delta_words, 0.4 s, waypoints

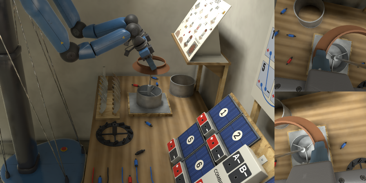R 109 600 1340, 51 86 3, 6 0 -100, 0. L 99 599 1516, 51 86 5, 7 1 -100, 0. Base. Camera 893, 2 49 87, 100 -4 0

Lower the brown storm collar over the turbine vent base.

R right 2 down 96 away 4 tipaway 1 L right 2 down 97 near 2 tipnear 1 B500500500
